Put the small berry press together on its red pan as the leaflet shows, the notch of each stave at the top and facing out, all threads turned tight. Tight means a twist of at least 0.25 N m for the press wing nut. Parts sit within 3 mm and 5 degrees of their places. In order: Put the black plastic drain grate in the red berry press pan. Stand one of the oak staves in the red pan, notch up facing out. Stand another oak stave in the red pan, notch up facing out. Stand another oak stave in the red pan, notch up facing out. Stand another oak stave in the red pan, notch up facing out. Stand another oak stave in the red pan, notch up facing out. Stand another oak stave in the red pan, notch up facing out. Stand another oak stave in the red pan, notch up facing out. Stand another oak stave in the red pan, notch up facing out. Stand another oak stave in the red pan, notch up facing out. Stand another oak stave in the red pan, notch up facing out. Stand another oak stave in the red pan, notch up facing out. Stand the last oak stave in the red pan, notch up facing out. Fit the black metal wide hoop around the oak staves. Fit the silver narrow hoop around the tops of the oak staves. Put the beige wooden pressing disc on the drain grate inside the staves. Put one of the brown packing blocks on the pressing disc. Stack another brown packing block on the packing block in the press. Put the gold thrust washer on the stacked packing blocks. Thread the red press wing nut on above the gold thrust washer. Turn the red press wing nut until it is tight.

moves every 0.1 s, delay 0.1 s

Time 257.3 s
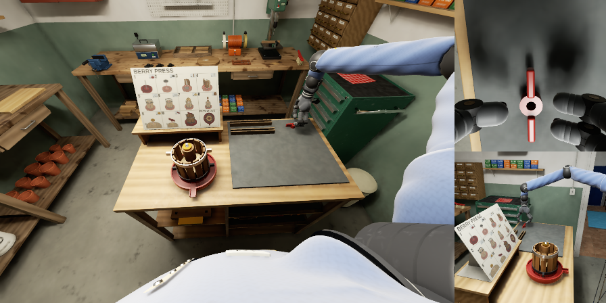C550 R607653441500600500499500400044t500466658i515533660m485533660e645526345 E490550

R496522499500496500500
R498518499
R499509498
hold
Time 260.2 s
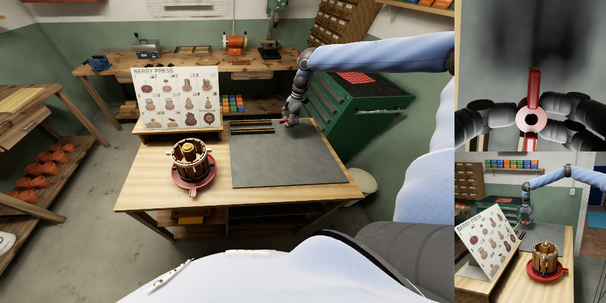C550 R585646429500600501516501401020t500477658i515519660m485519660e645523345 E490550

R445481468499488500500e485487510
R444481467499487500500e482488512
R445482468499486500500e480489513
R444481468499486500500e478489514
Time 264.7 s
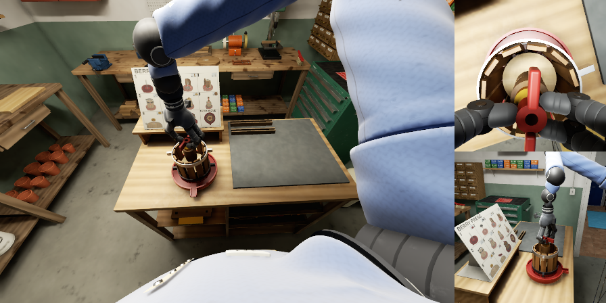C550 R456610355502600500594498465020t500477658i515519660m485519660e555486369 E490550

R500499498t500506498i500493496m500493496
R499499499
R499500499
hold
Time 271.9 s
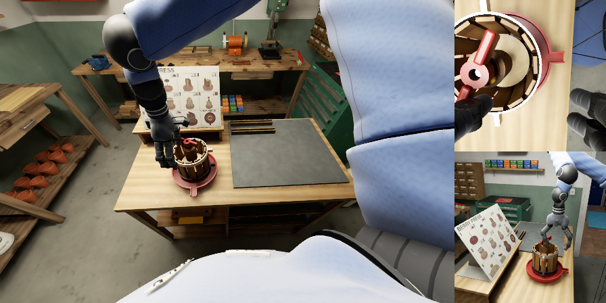C550 R448607345500600499500499400087t500445677i515555678m485555678e548480366 E490550

R539498512501494500500e542497499
R542499493501494500500e542498498
R534499475501494500500t500498499e529498497
R520499463500494500500e512497497
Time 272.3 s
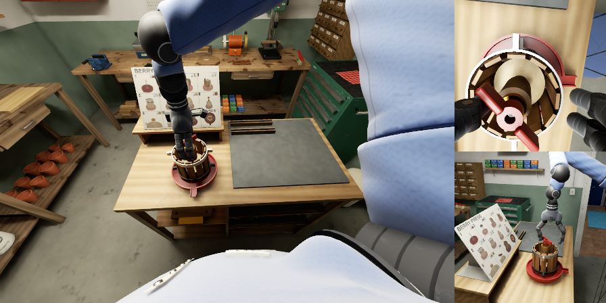C550 R464607348500600500510500400090t500443677i515555678m485555678e563478365 E490550

R499499460500494499500
R482500465499493499500t500502500
R468500479499493499500
R462500496499494500500t500503501
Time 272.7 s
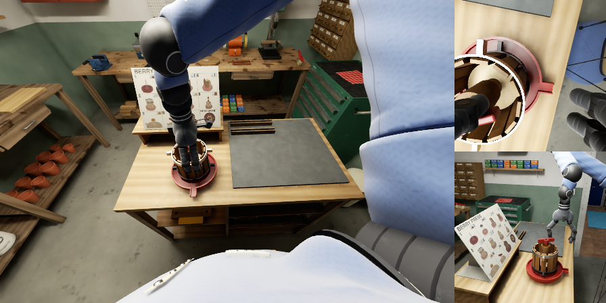C550 R463607335500600500518500402092t500441676i515555678m485555678e557477364 E490550

R466500515500494500500e477502501
R478500530500494500500e491502501
R496499538500493500500e510503502
R514499538500493501500e526504503
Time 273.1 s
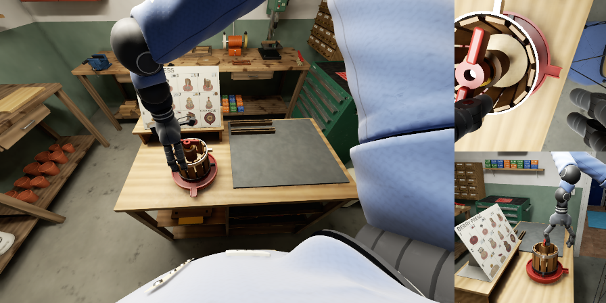C550 R451607340501600500527499404088t500445677i515555678m485555678e547477365 E490550

R531499527501494501500t500498500e538502501
R541499513501494500500e543500499
R540499491501494500500t500498500e541507501
R533498475500494500500e530507500
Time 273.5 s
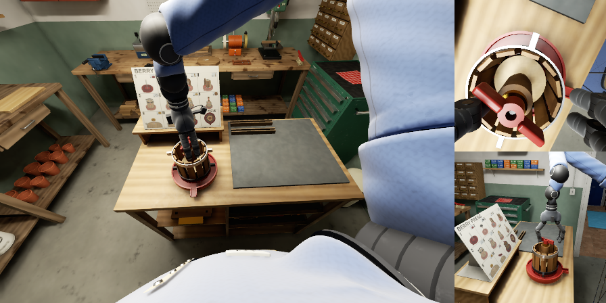C550 R462607351500600499537499407090t500443677i515555678m485555678e561478364 E490550

R516499464500494499500
R498499460500494499500
R479500467500494499500
R466500480500494499500t500502499
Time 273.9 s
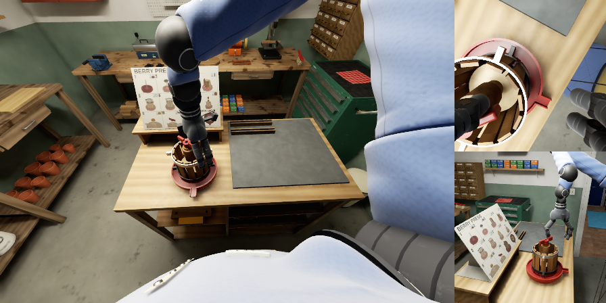C550 R469607337500600500546500411092t500441677i515555678m485555678e561478365 E490550

R462500500499494500500t500503499e468502502
R466500514499494500500
R480499514
R493499505500498501500t500499500
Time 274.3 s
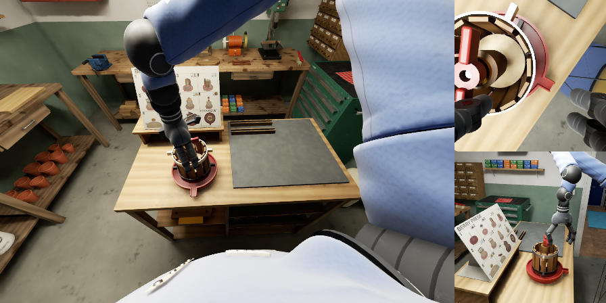C550 R456608338501600500553499415088t500445676i515555678m485555678e551478365 E490550

Rt500498500
hold
hold
Rt500499501
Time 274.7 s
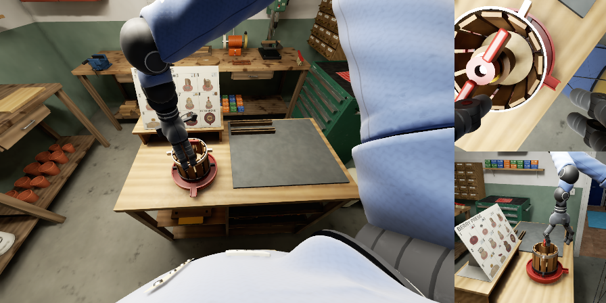C550 R454607339500600499554499416089t500444676i515555678m485555678e551478365 E490550

hold
R499500498
hold
hold
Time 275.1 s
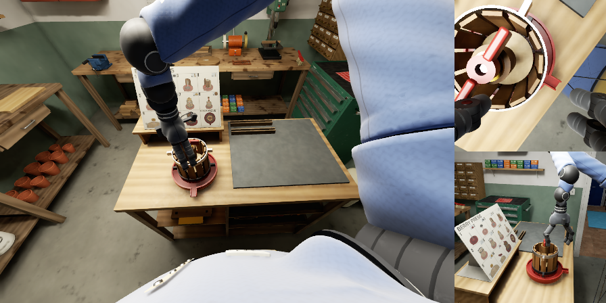C550 R454608339500600499554500416090t500443677i515555678m485555678e551479365 E490550

hold
R500499518500498500500
R503499536500495500500
R516499539500494500500e525503501
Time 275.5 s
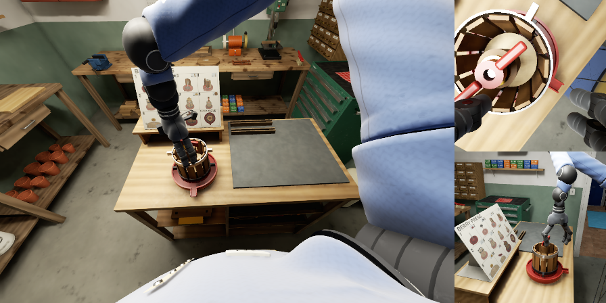C550 R455608344500600499556500417089t500444677i515555678m485555678e552479366 E490550

R530499528501494500500e534499498
R540499510501494500500t500499499e541498496
R541499491501494500500
R530499474501494500500
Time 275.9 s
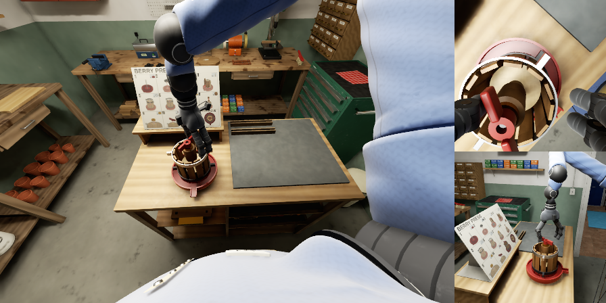C550 R468608353500600499564500423091t500442676i515555678m485555678e565479365 E490550

R515499463500494499500t500502500
R495499462500494499500e485495499
R478499468500494499500t500503500e470494500
R465499484499493499500t500503500e463499503
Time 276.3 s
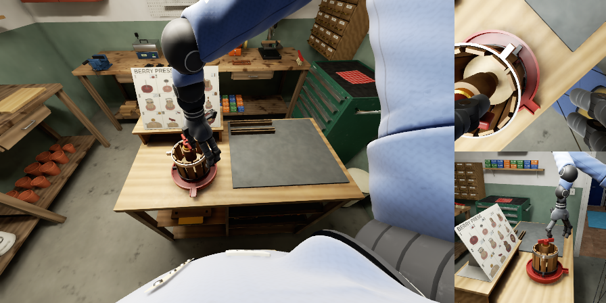C550 R471608339500600501570501429091t500442676i515555678m485555678e568477363 E490550

R461500502499493499500e466503504
R468500521499494500500e479505503
R480500534500494501500t500499501e494506503
R499499541500494501500t500498501e513505503
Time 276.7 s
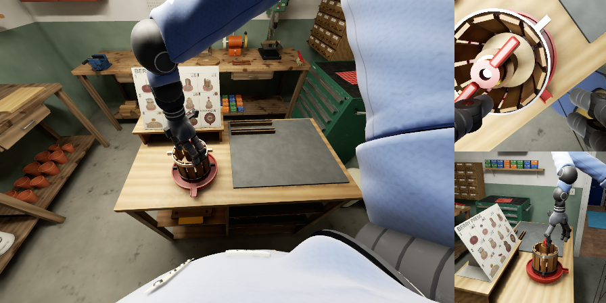C550 R458608343501600499577499436087t500445676i515555678m485555678e555477364 E490550

R514499538501494501500
R514499522501496500500t500498500
R505499507t500498500
R498499499
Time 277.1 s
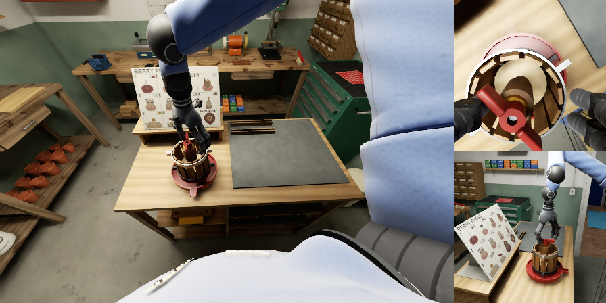C550 R462608356500600499581499442090t500443677i515555678m485555678e560478364 E490550

hold
Rt500500499
hold
R501499499
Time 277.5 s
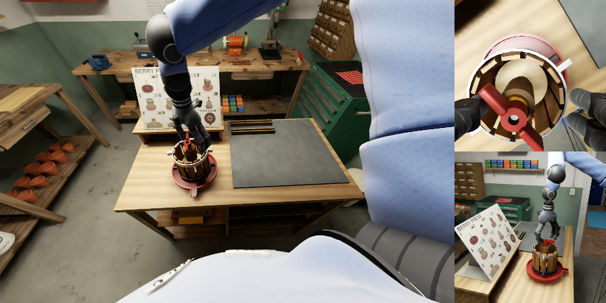C550 R462609356501600500581499442090t500443677i515555678m485555678e560478365 E490550

R501498499
hold
R499499498
Rt500501501
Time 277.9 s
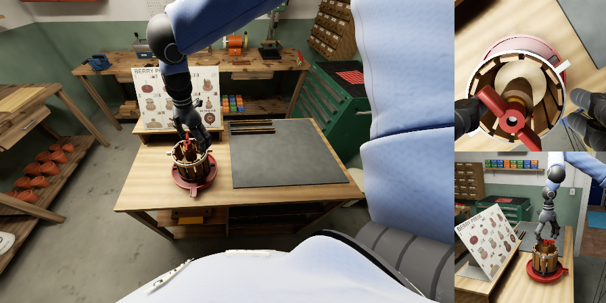C550 R462608356501600500581499442091t500442676i515555678m485555678e560478365 E490550

hold
R497500499t500509500i500492500m500491500
R492502500500500501500t500512497i500488495m500488495
R488503501t500498500i500488493m500488493
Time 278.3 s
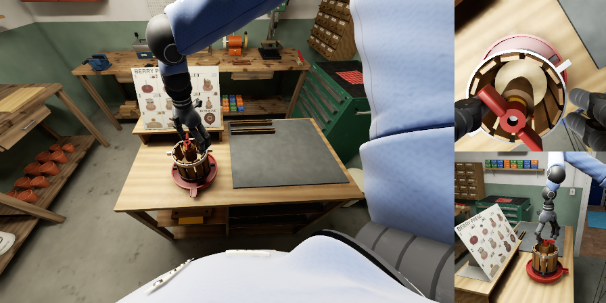C550 R461609356500600500581499442082t500447677i515551678m485551678e560478365 E490550

R487504501t500502500i500496499m500496499
R490503500t500508499i500497501m500497501
R494501500t500504501i500497495m500497495
R498499499t500505494i500496493
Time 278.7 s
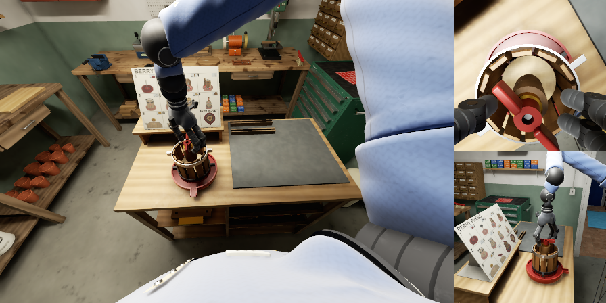C550 R457611357500600500581500442064t500454676i515541673m485541673e556480366 E490550

Rt500503492
hold
Rt500503498i500499499m500499499
Rt500504502i500496499m500496499
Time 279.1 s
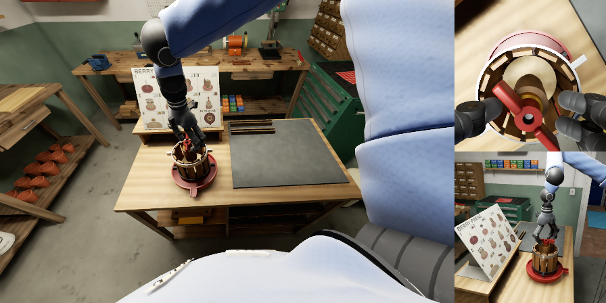C550 R457610357500600500581500442059t500458668i515539668m485540668e556480366 E490550

Rt500501498i500501500m500501500
Ri500501500m500501500
hold
Ri500501500
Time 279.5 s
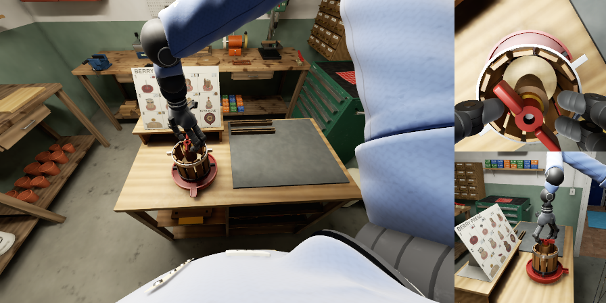C550 R457611357500600500581500442057t500459666i515539667m485539667e556480366 E490550

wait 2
R499499498500510500500
R499499498500520500500
R500499498500523499500e501504502
R500498498500523499500
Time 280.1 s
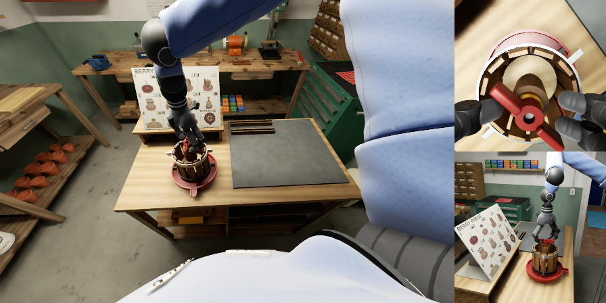C550 R457611357500600500572500431058t500459666i515539667m485539667e557481367 E490550

R499498497500523500500
R499499497500523500500
R500500497500524500500
R500499497500524500500e501505502
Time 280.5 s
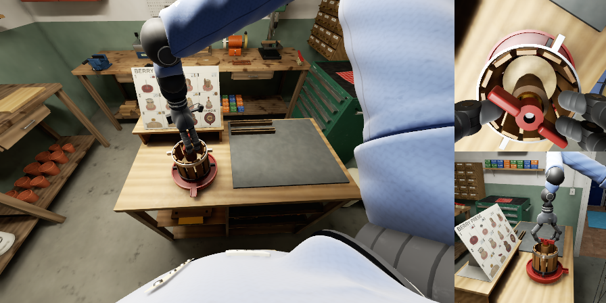C550 R457610356500600500544500410058t500459666i515539667m485540667e557483367 E490550

R499499497500523499500
R499499497500523499500
R499499498500523500500
R499499498500523500500
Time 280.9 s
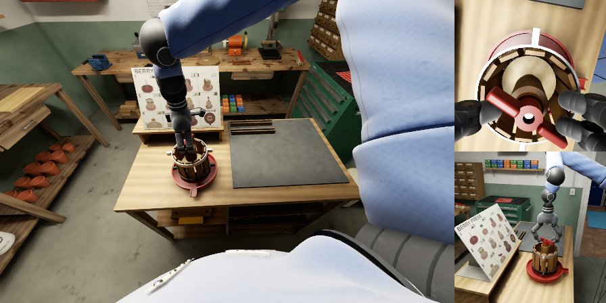C550 R457610355500600500511500401058t500459666i515539667m485540667e557485368 E490550

R499499497500523500500
R499499497500523500500m500500501e502505502
R498499497500523500500
R498499497500523500500m500499500
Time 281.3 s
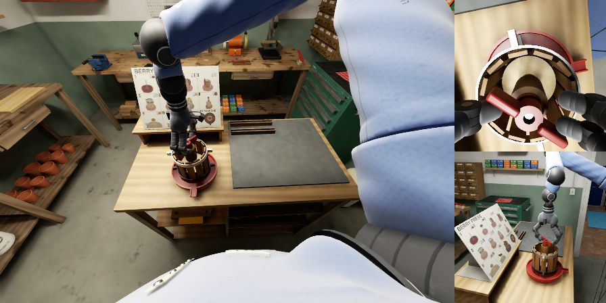C550 R457610355500600500476500403058t500459666i515539667m485540668e558487369 E490550

R498499498500524500500m500499500
R499499498500524499500t500501500
R499499498500523499500e499504502
R498499498500523500500t500501500
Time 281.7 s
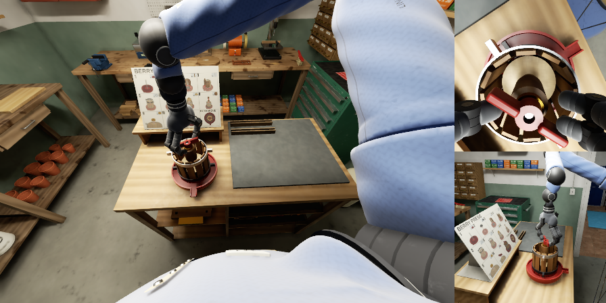C550 R457610354500600500444500417059t500458666i515539667m485541668e558489371 E490550

R498499498500524500500m500498499
R498499498500523500500e501505502
R498499498500517500500t500502500m500497499e499498499
R499499498500512500500e499492496
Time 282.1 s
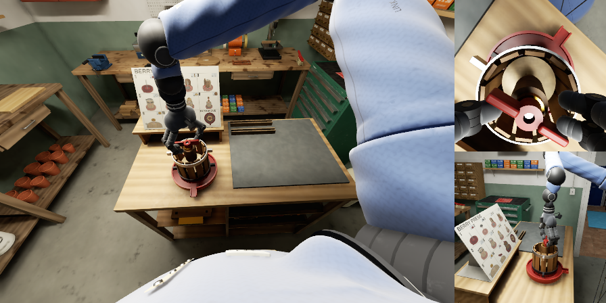C550 R456610354500600500418500443059t500458667i515539667m485541668e557490371 E490550

R499499498500499500500e502503501
Rt500502499m500496499
hold
R499499499m500499500
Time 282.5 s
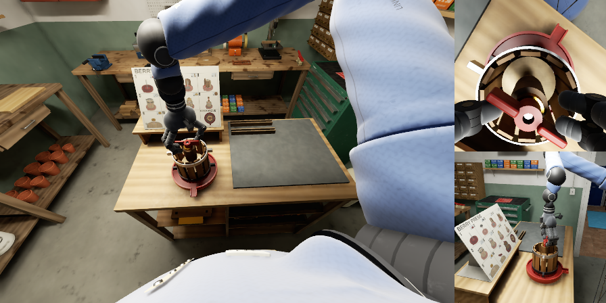C550 R456610354500600500418500443058t500459666i515539667m485539668e558490371 E490550

hold
R499498499t500500502i500503504m500501504
R499490499501497500500t500491511i500506508m500505509
R499479498501494500500t500480512i500514509m500517511e502478490
R502468498500495499500t500479508i500515506m500519507e505461481
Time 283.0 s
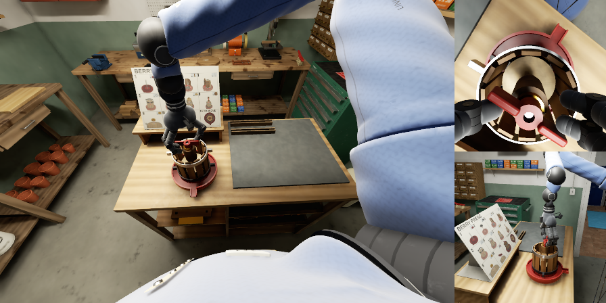C550 R456609354500600500419500442063t500457670i515543672m485542672e558489370 E490550

R506459498500497499500t500488501i500513503m500514502e512461479
R516458499500499500500e526473482
R534465500e543483485
R547473501t500501499e553489486
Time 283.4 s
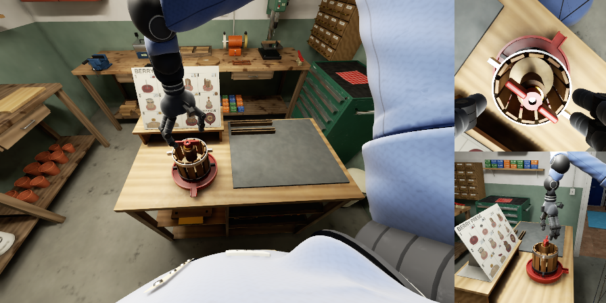C550 R460594354500600501422500438100t500437677i515559678m485560679e564474362 E490550

R551479502i500501500e555494486
R546484501e548497486
R534489500e535495486
R519493499e519491487
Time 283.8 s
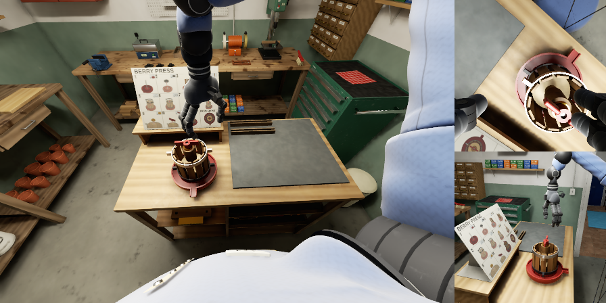C550 R482584355499600500422499438100t500438676i515560678m485561678e589469354 E490550

R507497499
hold
hold
hold
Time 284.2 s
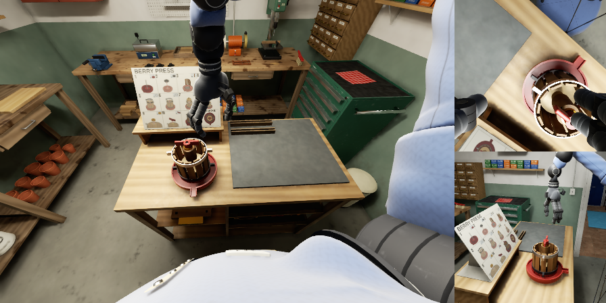C550 R486583355500600500422500438100t500438676i515560678m485561678e591468352 E490550

hold
hold
hold
hold
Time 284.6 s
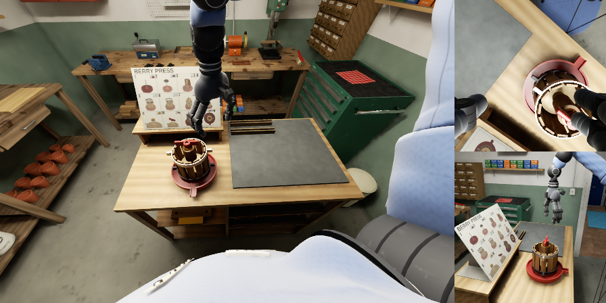C550 R486583355500600500422500438100t500438676i515560678m485561678e591468352 E490550

hold
hold
hold
hold
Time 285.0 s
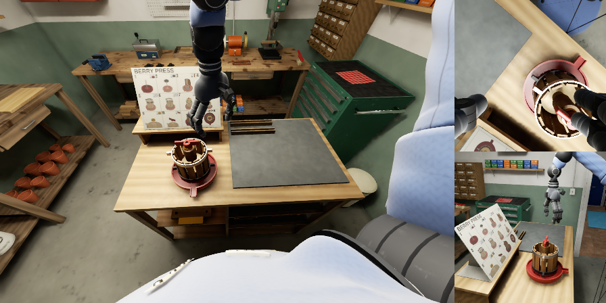C550 R486583355500600500422500438100t500438676i515560678m485561678e591468352 E490550

hold
hold
hold
hold
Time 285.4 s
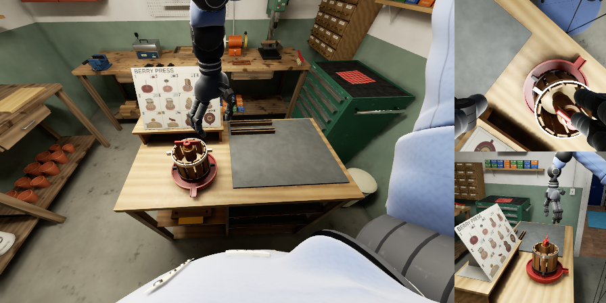C550 R486583355500600500422500438100t500438676i515560678m485561678e591468352 E490550

done
